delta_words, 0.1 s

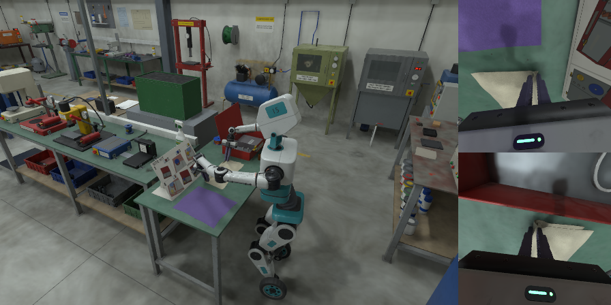R -26 1200 1958, -18 93 -31, 88 2 -47, 11. L -174 1201 1671, 16 94 32, -89 0 46, 11. Base. Camera 1219, 0 50 87, 100 0 0

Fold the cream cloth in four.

R right 2 up 3 away 1 tipright 1 close 5 L up 4 near 1 tipnear 1 close 6 B500500500
